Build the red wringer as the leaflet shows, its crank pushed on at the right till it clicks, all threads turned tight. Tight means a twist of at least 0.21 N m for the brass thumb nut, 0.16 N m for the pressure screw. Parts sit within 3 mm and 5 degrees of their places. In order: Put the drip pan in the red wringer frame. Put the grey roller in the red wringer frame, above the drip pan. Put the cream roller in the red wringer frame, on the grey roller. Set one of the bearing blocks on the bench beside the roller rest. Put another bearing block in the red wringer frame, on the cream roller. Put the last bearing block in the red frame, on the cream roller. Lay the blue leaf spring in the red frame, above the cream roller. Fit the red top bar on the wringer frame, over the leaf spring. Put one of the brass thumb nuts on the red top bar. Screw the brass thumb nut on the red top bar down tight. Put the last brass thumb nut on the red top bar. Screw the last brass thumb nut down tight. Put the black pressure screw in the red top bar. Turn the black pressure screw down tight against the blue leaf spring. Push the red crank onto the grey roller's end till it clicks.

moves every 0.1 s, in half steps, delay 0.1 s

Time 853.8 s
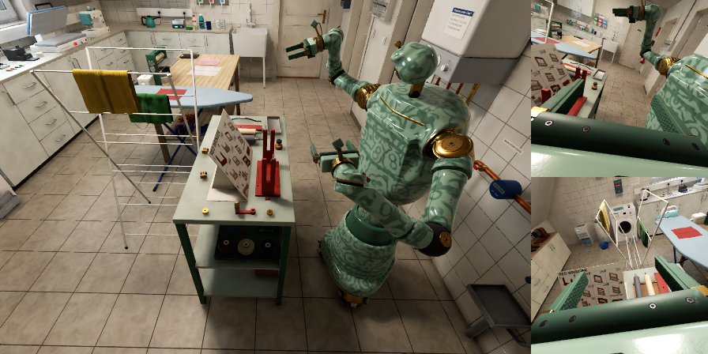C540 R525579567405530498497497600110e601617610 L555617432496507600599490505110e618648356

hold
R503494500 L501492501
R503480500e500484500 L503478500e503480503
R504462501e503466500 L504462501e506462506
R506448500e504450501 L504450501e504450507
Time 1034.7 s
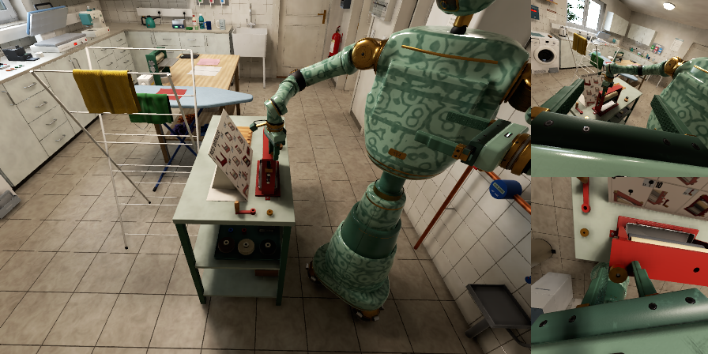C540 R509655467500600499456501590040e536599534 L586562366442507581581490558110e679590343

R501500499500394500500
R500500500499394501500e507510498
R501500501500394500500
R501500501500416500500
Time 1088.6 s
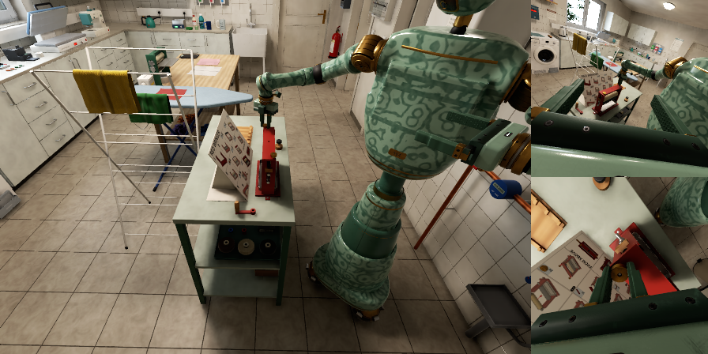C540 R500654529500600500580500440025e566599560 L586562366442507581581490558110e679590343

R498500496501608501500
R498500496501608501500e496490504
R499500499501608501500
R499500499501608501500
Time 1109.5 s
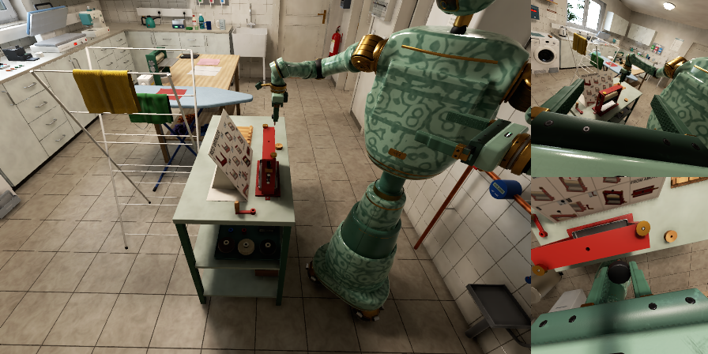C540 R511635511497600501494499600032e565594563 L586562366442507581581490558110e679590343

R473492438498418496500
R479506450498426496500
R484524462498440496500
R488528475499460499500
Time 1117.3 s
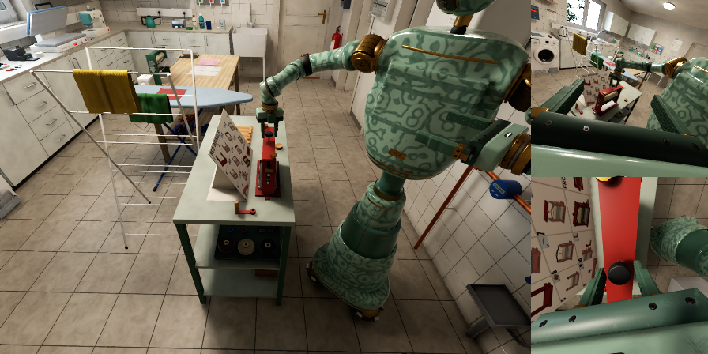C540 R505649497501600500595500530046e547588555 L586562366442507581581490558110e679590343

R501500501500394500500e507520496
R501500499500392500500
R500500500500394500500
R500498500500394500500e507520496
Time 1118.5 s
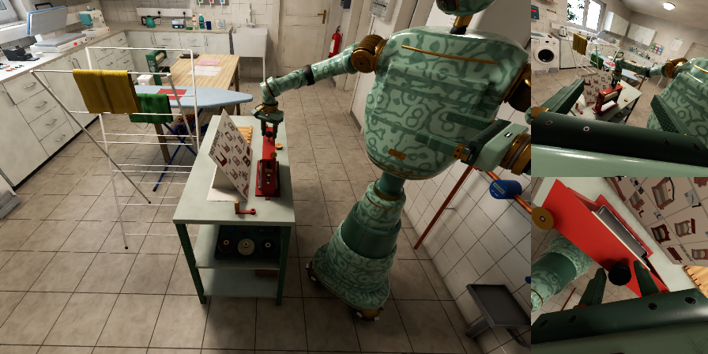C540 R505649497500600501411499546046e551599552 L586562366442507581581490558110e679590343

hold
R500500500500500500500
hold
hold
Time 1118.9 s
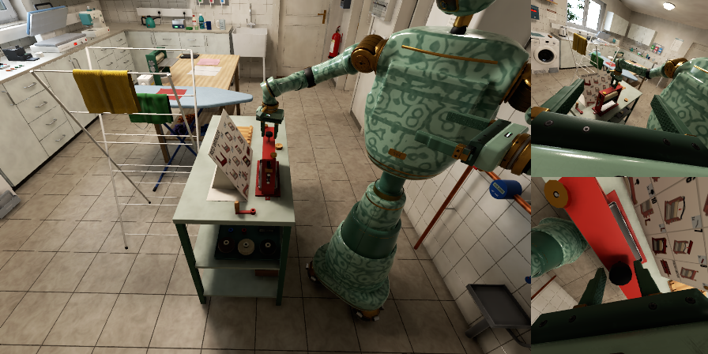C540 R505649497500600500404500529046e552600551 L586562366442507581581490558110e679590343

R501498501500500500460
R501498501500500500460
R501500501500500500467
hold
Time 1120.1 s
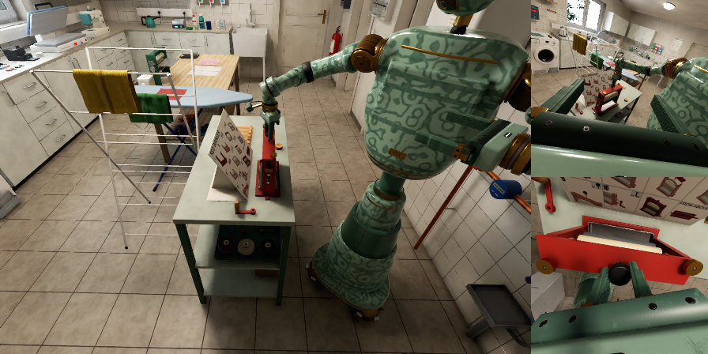C540 R504649497500600500473500596032e550595553 L586562366442507581581490558110e679590343

R503500500501606501500e493482504
R503498500503606500500
R503498500501606499500
R503498500501606499500e493484502
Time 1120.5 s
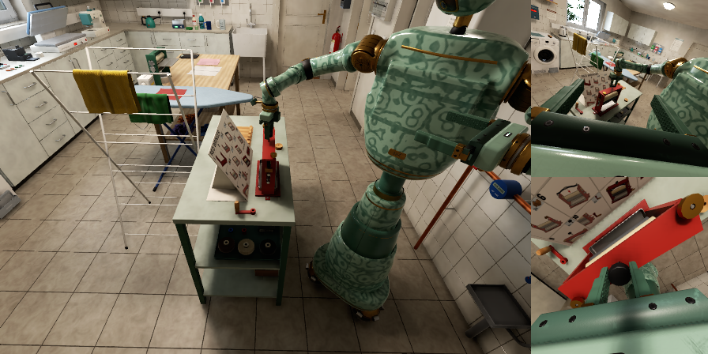C540 R505649497500600500549500587032e549591554 L586562366442507581581490558110e679590343

R503498500501606499500
R501498499501606499500
R501498499501606499500
R501498499500608500500
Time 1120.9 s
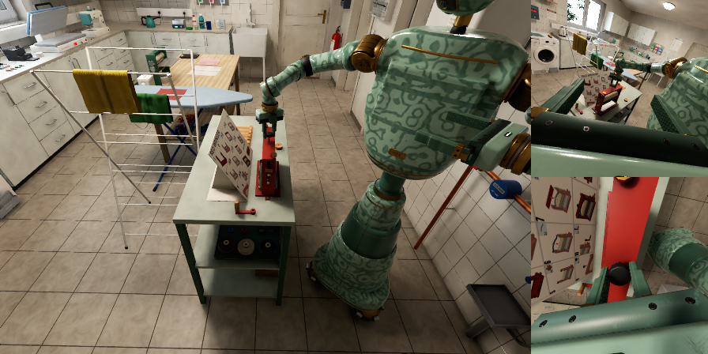C540 R505649497500600499596500528032e548588555 L586562366442507581581490558110e679590343

R501498499500608500500e494488500
R500498500500606500500
R499498499500606500500
R499498499500606500500
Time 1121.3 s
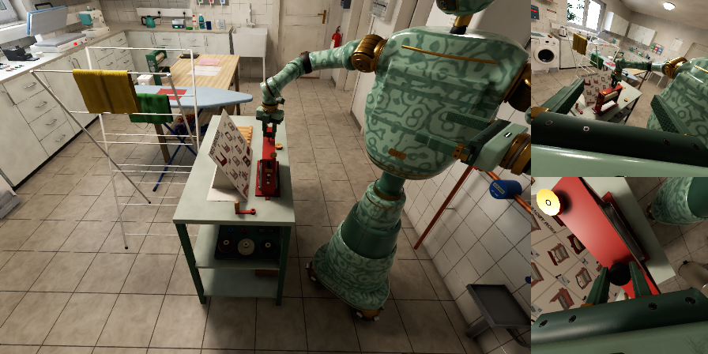C540 R505650497500600499587500451032e547585556 L586562366442507581581490558110e679590343

R497498500501608501500
R497498500501606501500
R497498500501606501500
R496498502501606501500
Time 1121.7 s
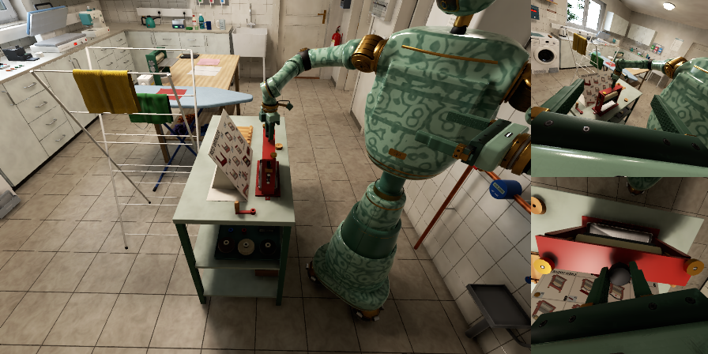C540 R505650497500600499527499404032e545582556 L586562366442507581581490558110e679590343

R497498503501608501500
R497498503501606501500e499498499
R497498503503606503500
R497498503503606503500
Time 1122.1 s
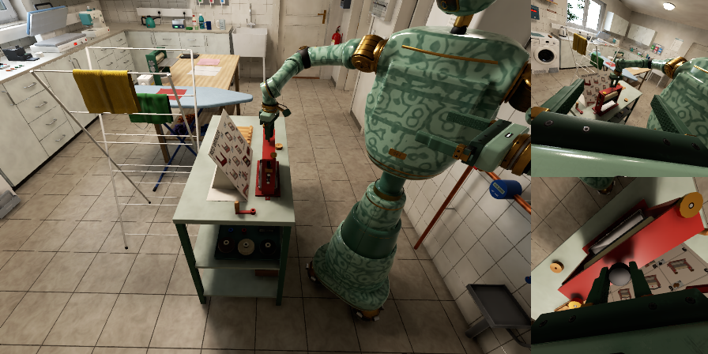C540 R505650496500600499451499413032e545580556 L586562366442507581581490558110e679590343

R496496504501584501500
R497496506501542501500
hold
hold
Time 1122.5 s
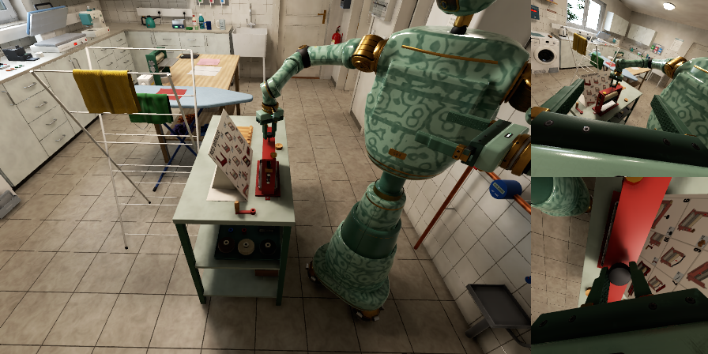C540 R505650496500600499412499453032e544579556 L586562366442507581581490558110e679590343

R499496504503498500514
hold
hold
hold
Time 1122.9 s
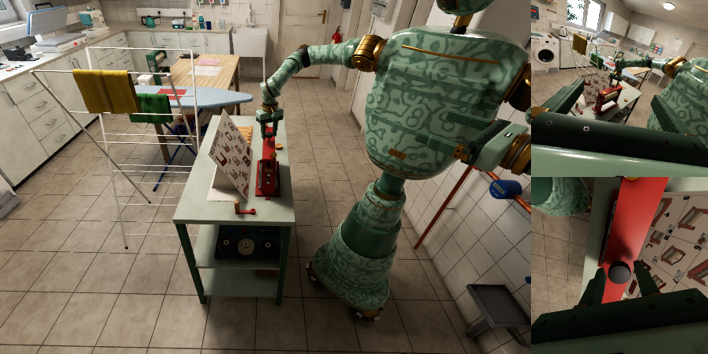C540 R505650497500600500412500453046e544578556 L586562366442507581581490558110e679590343

R500500500500492500500
R500500500500456500500
R500500500500418500500
R501500499500398500500
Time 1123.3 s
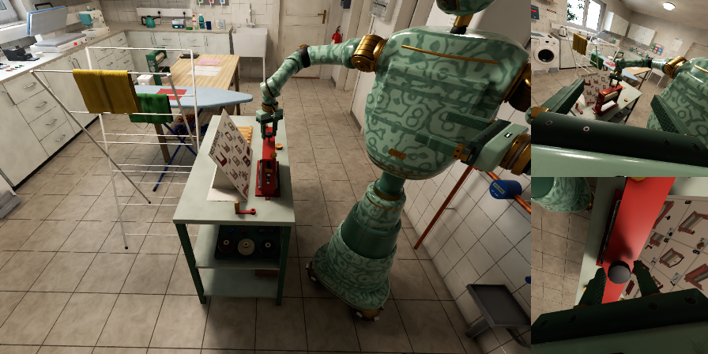C540 R505650497500600500418500442046e544579556 L586562366442507581581490558110e679590343

R501500499499394499500
R501498499499394499500
R500498500500394500500
R503500500500394500500
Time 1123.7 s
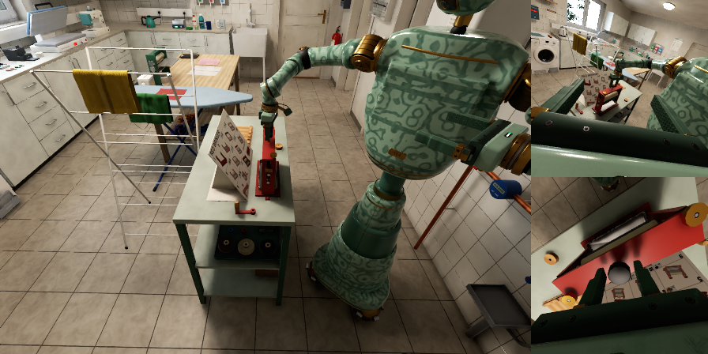C540 R505650496500600499481499402046e545581556 L586562366442507581581490558110e679590343

R503500500501394499500
R501500499500394500500
R500500500500394500500
R501500501501394499500e504516498
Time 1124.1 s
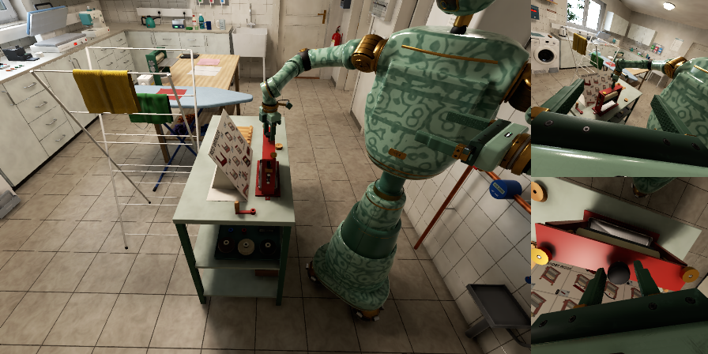C540 R505650496500600499556500417046e546583556 L586562366442507581581490558110e679590343

R500498500501394499500
R500498500499394499500
R500500500499394499500
R500500500500394500500
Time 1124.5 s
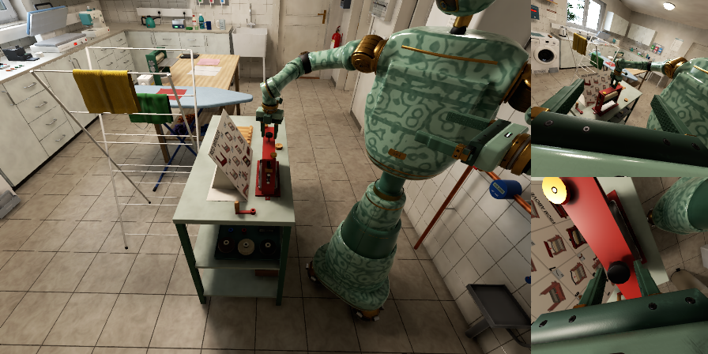C540 R505650496500600500598499481046e546586555 L586562366442507581581490558110e679590343

R501500499500394500500e506516497
R503500500500394500500
R501500501500394500500
R500498500500394500500e507518496
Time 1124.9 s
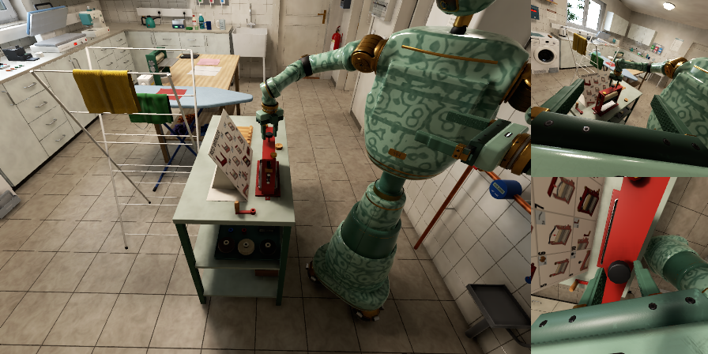C540 R505650496500600500583500556046e547589555 L586562366442507581581490558110e679590343

R500498500499394499500
R500500500499394499500
R500500500500394500500
R500498500500394500500e507520496
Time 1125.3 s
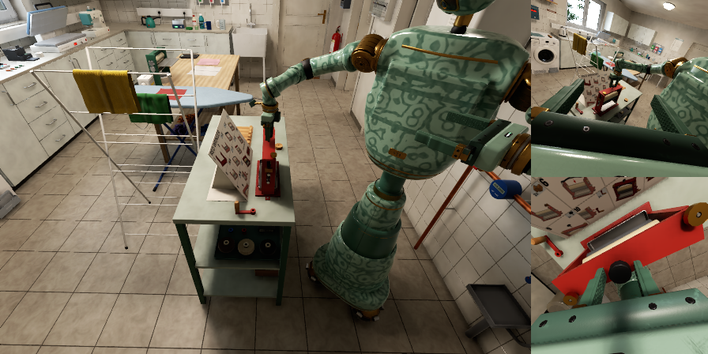C540 R505650496501600500519500598046e549592554 L586562366442507581581490558110e679590343

R501500499500392500500
R501500499500394500500
R500500500500394500500e508520494
R501500501499394499500
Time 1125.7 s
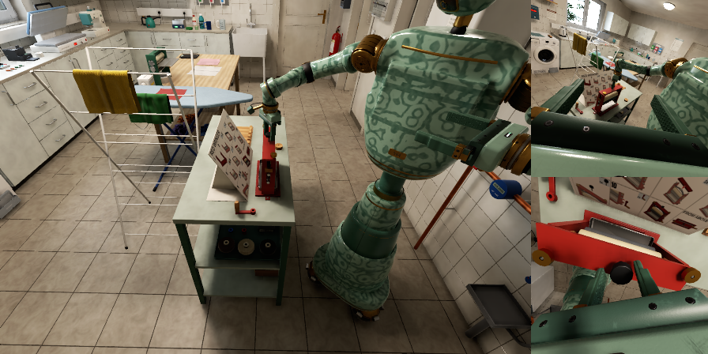C540 R505650496500600501444499583046e550596553 L586562366442507581581490558110e679590343

R500500500499402499500
R500500500500438500500
Re503508497
R501498501500496500500
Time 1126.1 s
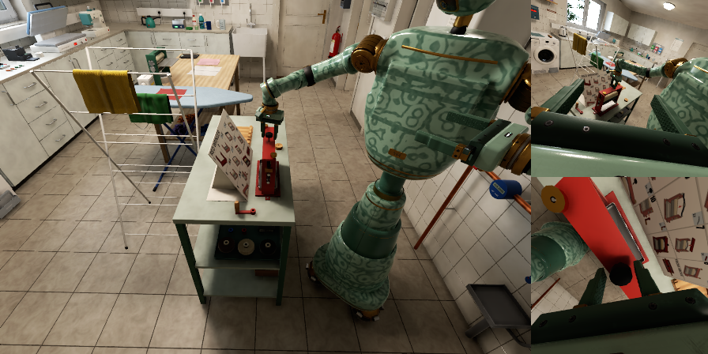C540 R505650496500600500405500531046e551599552 L586562366442507581581490558110e679590343

hold
hold
R500500500500502500460
R500500500500500500460
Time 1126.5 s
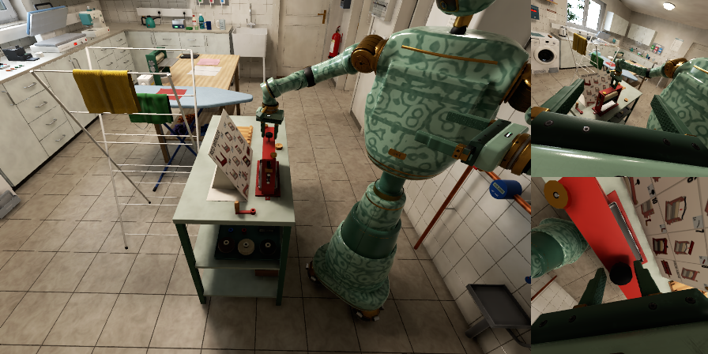C540 R505650496500600500404500529046e552600552 L586562366442507581581490558110e679590343

R503500497500500500467
R504500498500500500500
R504500498499508499500
R504500498500544500500
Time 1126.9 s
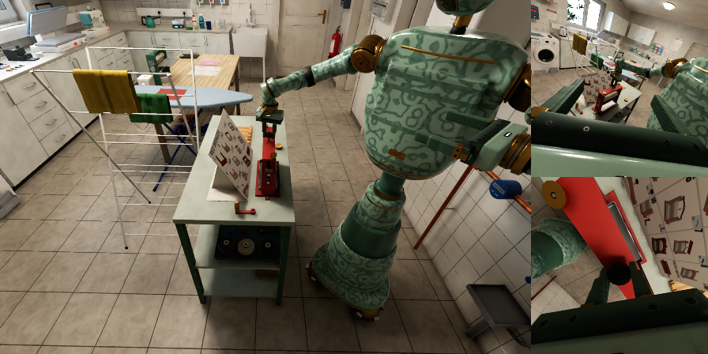C540 R505650497499600501404499530032e551600551 L586562366442507581581490558110e679590343

R504500498500584500500e494486503
R504500498500604500500
R504500498500608500500
R504500498500606500500e494484506
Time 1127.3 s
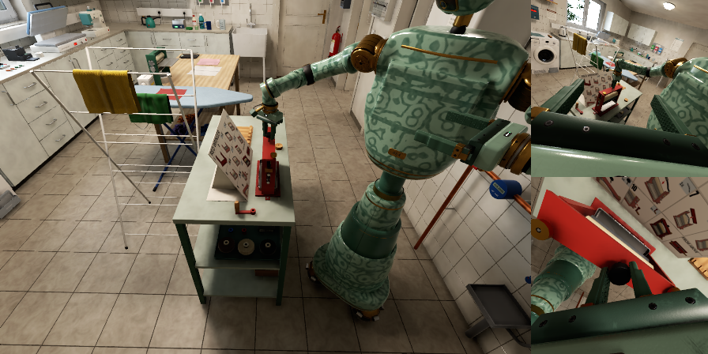C540 R505650497500600501431500572032e550597552 L586562366442507581581490558110e679590343

R504500498500608500500
R504500498501608501500
R504500498501608501500e493484504
R506500497500608500500
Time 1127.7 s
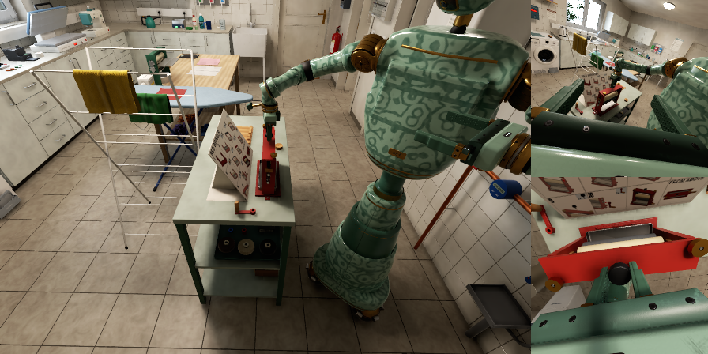C540 R504650497500600500502500600032e549593554 L586562366442507581581490558110e679590343

R506498497500608500500
R506498497500608500500
R504498496500608500500e493486502
R504498496500608500500
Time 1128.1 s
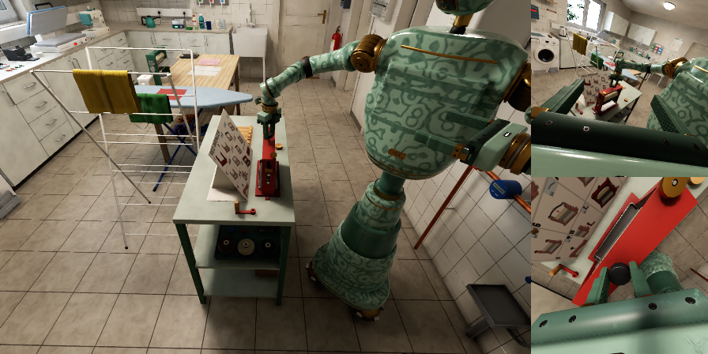C540 R505650497500600500572500569032e548589555 L586562367442507581581490558110e679590343

R504498496500610500500
R503498497500608500500
R501498496499606501500
R501498496499608501500e497492500
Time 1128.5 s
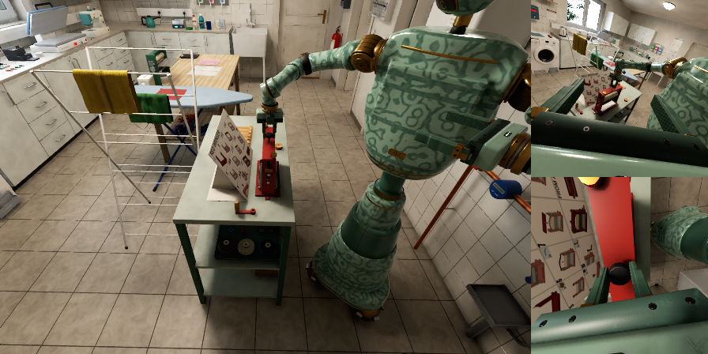C540 R505650497500600500600500498032e547586555 L586562366442507581581490558110e679590343

R501498496499608501500
R501498496500610503500
R500498497500608503500
R500498497501608501500
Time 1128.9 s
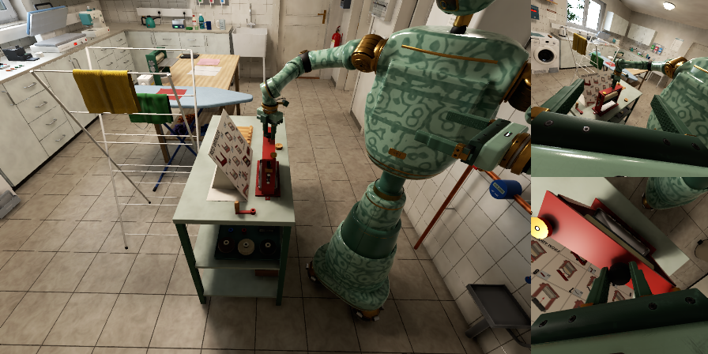C540 R505650497501600500569499428032e546584555 L586562366442507581581490558110e679590343

R499498499501608501500
R499498499501608501500
R499498499501608501500
R499498499503608503500
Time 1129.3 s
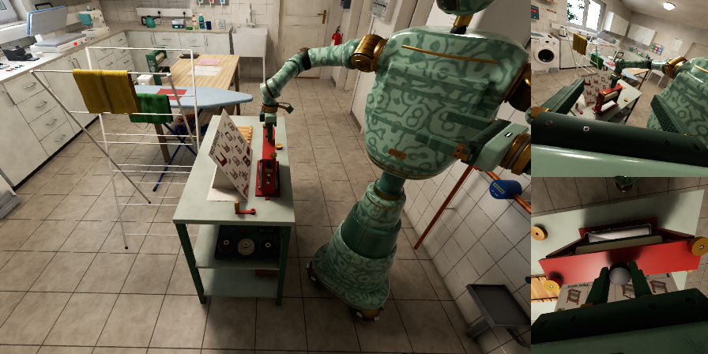C540 R505651496501600499498499400032e545581556 L586562366442507581581490558110e679590343

R497498500503608503500
R499498501501606501500
R499498501501598501500
R499496501501562501500
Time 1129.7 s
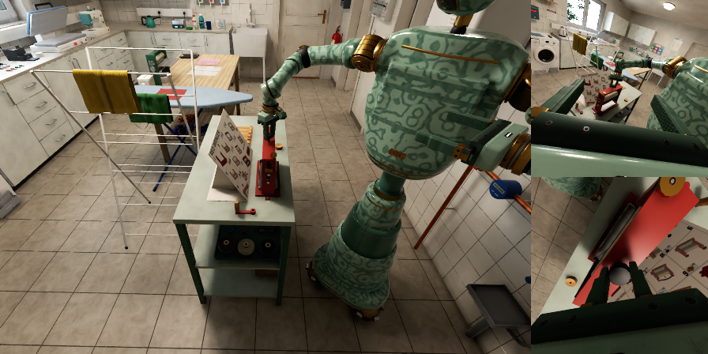C540 R505651496500600499427499432032e544579556 L586562366442507581581490558110e679590343

R499496501500524500500
hold
hold
R499496501500500500514
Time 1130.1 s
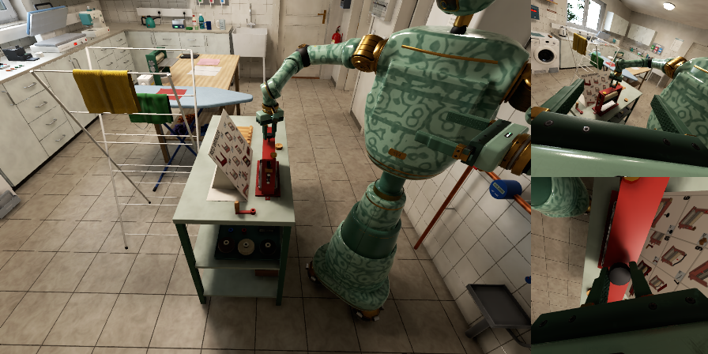C540 R505651496500600500411500454032e544578555 L586562366442507581581490558110e679590343

hold
hold
hold
R501500501501476499500
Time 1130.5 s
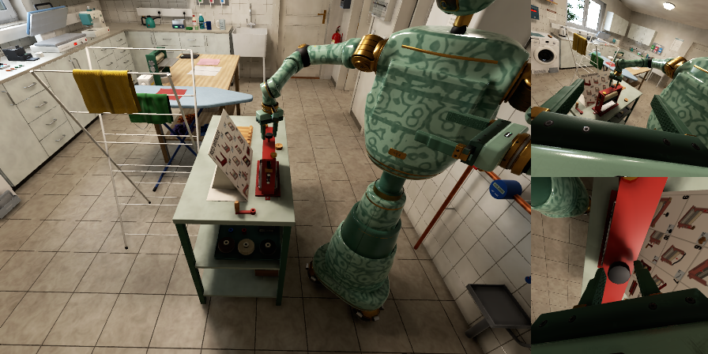C540 R505650496500600500411499455046e544578555 L586562366442507581581490558110e679590343

R503500500501434499500
R501500499500404500500e506516500
R501500499500394500500
R500500500500394500500
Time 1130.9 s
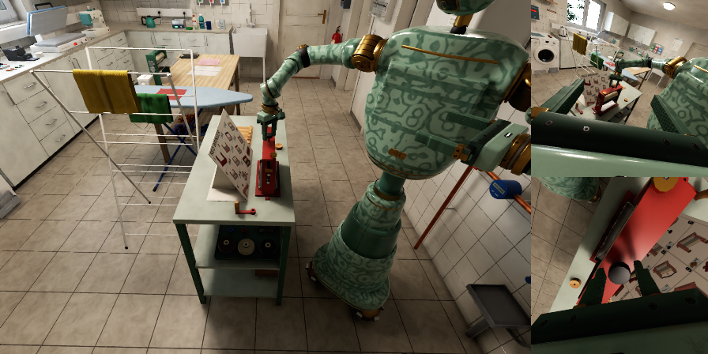C540 R505650496500600500437500423046e544579555 L586562366442507581581490558110e679590343

R500500500500394500500
R501500499499394499500
R501498499499394499500
R501498501500394500500
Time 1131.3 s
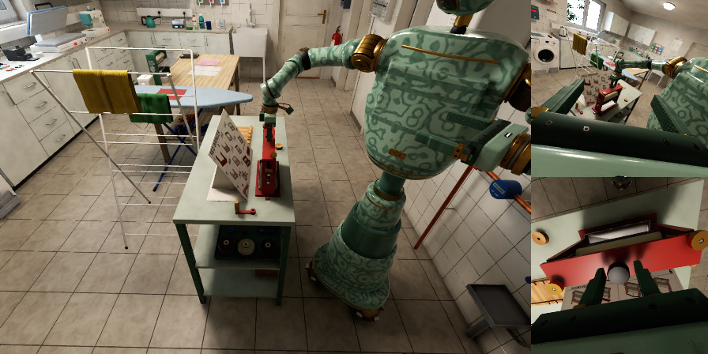C540 R505650496500600499510499400046e545582555 L586562366442507581581490558110e679590343

R501500501500394500500
R500500500501394499500
R500500500501394499500e503514497
R500500500500394500500
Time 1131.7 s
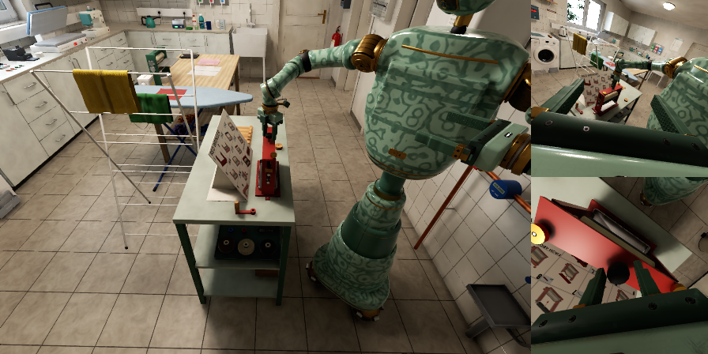C540 R505650496500600500577500437046e546583555 L586562366442507581581490558110e679590343

R501498499500394500500
R503498500500394500500
R501500501499394499500
R500500500499394499500e506518497
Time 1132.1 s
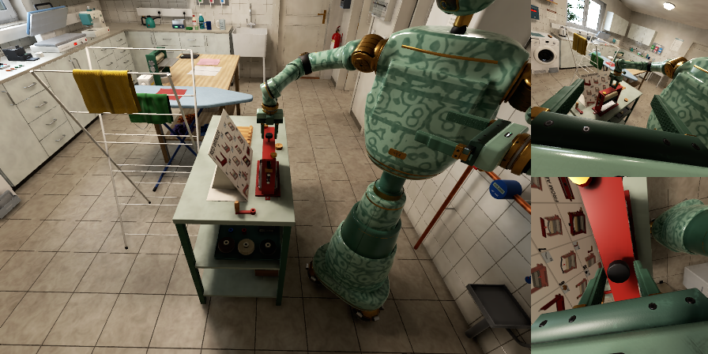C540 R505650496500600500600500510046e547586555 L586562366442507581581490558110e679590343

R500500500500394500500
R501500499500394500500
R501498499500396500500e506514497
R500498500500394500500
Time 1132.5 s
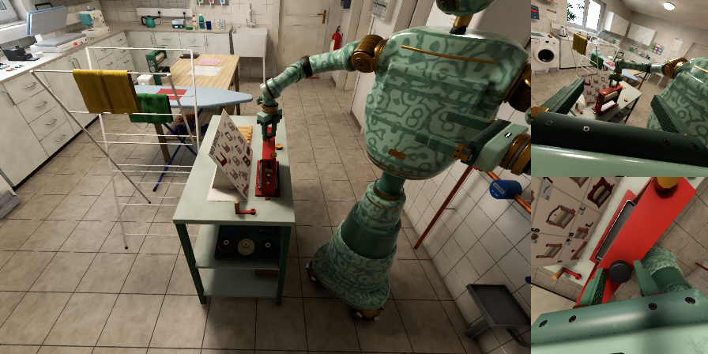C540 R505650496500600500564500577046e548590554 L586562366442507581581490558110e679590343

R501500501500392500500e507518496
R501502501500394500500
R500500500500394500500e508520494
R500498500499394499500
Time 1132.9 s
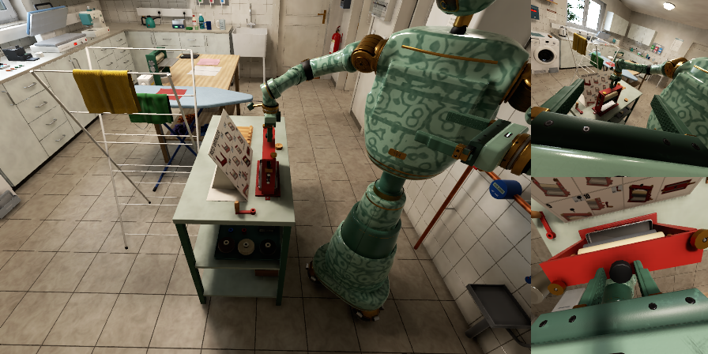C540 R505650496500600500490500600046e549593554 L586562366442507581581490558110e679590343

R500498500499394499500e507520493
R500500500500394500500
R501500499500394500500
R501500499500418500500e506514494
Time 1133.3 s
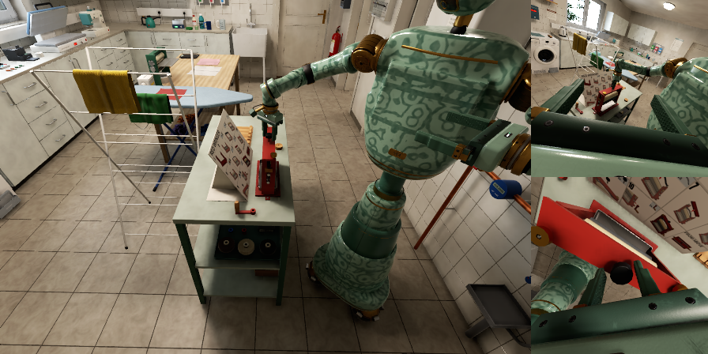C540 R505650496500600500423500563046e551597552 L586562366442507581581490558110e679590343

R500500500500458500500
hold
hold
hold
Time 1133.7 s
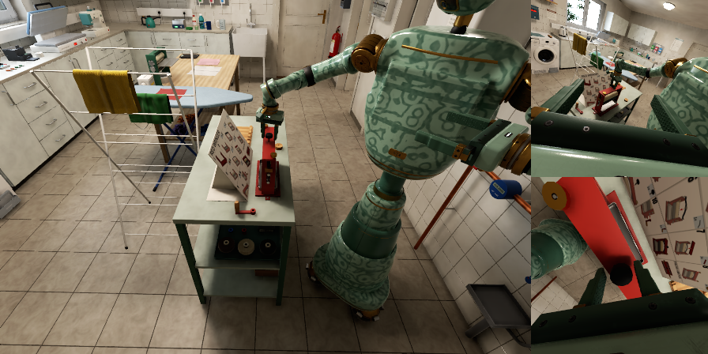C540 R505650496500600500405499530046e551599551 L586562366442507581581490558110e679590343

R501498501500502500460
R501498501500500500460
R500500500500500500460
R504500498499500499490
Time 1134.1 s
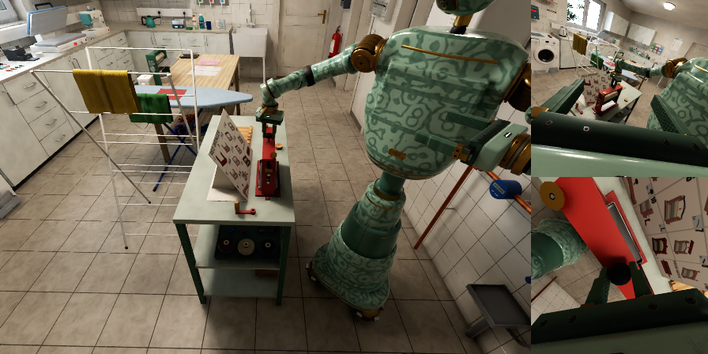C540 R505650496499600501405499530032e551599552 L586562366442507581581490558110e679590343

R504500498499524499490
R504500498500566500490
R504500498500596500500e493486504
R504500498500606500500
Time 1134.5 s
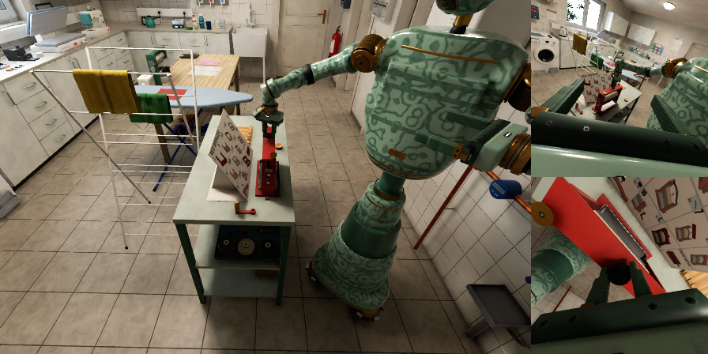C540 R504650496499600501418499558032e551597552 L586562366442507581581490558110e679590343

R504500498500608500500
R506500497500608500500e494484506
R506500497500608500500
R506500497500610500500
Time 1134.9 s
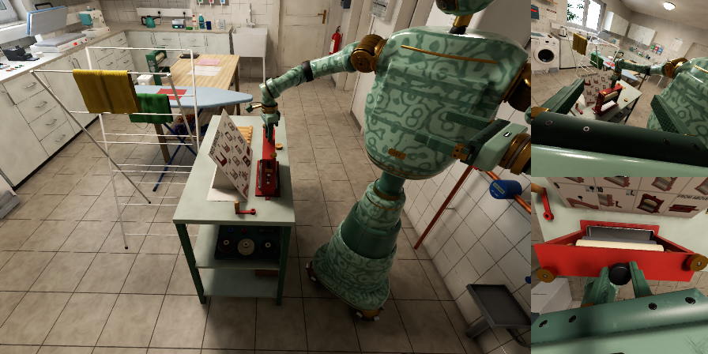C540 R504651497500600500483500598032e549594553 L586562366442507581581490558110e679590343

R507500496500608500500e494486503
R507500496500608500500e496490502
R507500496500608500500e494486503
R506500494500608500500e493484502
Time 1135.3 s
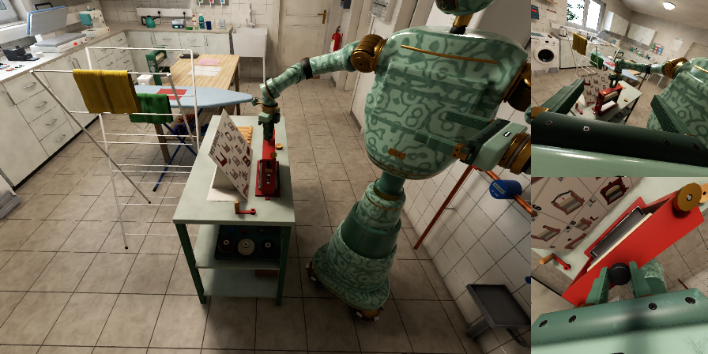C540 R504651497500600500558500582032e548591554 L586562367442507581581490558110e679590343

R506500494500608500500e493484502
R506500494499608499500e493486502
R504500493497608500500e496490502
R504500493499608501500
